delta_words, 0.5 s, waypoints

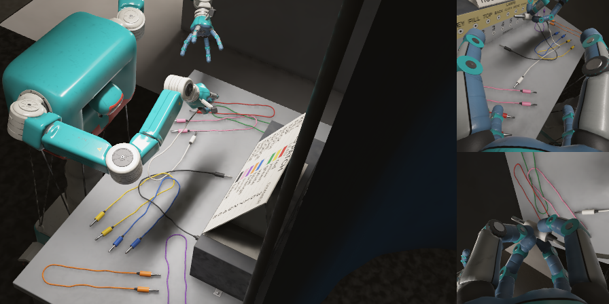R 94 1246 1328, 47 70 53, -86 49 12, 10, tips 0 -8 118, 17 0 122, 0 15 121, -3 0 115. L 61 1215 1553, 4 39 -92, -43 -83 -37, 126, tips 0 73 123, 73 0 123, 0 -73 123, -73 0 123. Base. Camera 1513, 10 74 66, 99 -13 0

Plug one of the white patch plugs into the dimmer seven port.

R left 14 up 100 near 54 tipnear 1 cw 15 tipleft 1 close 10t500505497i477500486m500478486r507500495 L tipaway 0 B500500500
